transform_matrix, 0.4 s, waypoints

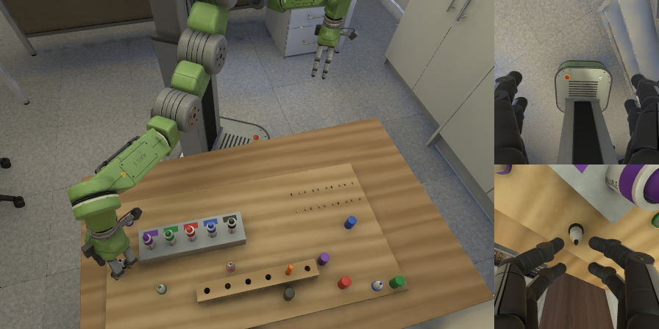R 0 -805 60, -9 -22 -97, 93 -37 0, 29, tips 18 -22 146, 18 23 146, -18 23 146, -18 -22 146. L 384 60 79, 0 0 -100, 0 -100 0, 126, tips 18 74 147, 18 -74 147, -18 -74 147, -18 74 147. Base. Camera 354 -933 831, -13 53 -84, 96 26 2
right matrix: 0.362 0.928 -0.086 0.000 0.902 -0.372 -0.220 -0.805 -0.236 0.002 -0.972 0.060; gripper: 0.029; thumb: 0.018 -0.022 0.146; index: 0.018 0.023 0.146; middle: -0.018 0.023 0.146; ring: -0.018 -0.022 0.146
left matrix: 1.000 0.000 -0.001 0.384 0.000 -1.000 0.001 0.060 -0.001 -0.001 -1.000 0.079; gripper: 0.126; thumb: 0.018 0.074 0.147; index: 0.018 -0.074 0.147; middle: -0.018 -0.074 0.147; ring: -0.018 0.074 0.147
base: 0.000 0.000 0.000

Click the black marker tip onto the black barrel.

right matrix: 0.360 0.928 -0.094 -0.001 0.901 -0.372 -0.222 -0.809 -0.242 -0.005 -0.970 0.033; gripper: 0.025; thumb: 0.018 -0.020 0.146; index: 0.018 0.020 0.146; middle: -0.018 0.021 0.146; ring: -0.018 -0.020 0.146
left matrix: 1.000 0.000 0.000 0.384 0.000 -1.000 0.001 0.059 0.000 -0.001 -1.000 0.079
